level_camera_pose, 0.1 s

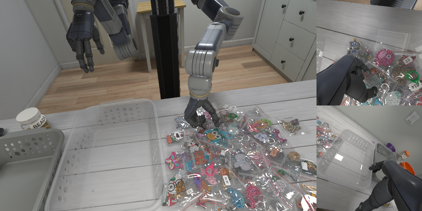R -233 245 541, 0 100 0, -11 0 -99, 96, tips 15 -12 123, 23 106 124, 6 106 125, -10 40 66, -21 39 60. L 125 466 416, 51 79 -34, 66 -61 -43, 21, tips 15 -22 124, 15 -72 125, 6 -44 74, -10 -40 66, -22 -39 60. Camera 502, -7 65 75, 99 11 0
R442561385500600500489500401096t500500500i500500500m500500500r500500500l500500500 L531617354551579466566439457021t500500500i500500500m500500500r500500500l500500500

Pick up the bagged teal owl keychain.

Ri499500500m499500500l500500501 L534616352551579466566439457021m500500499l501500500
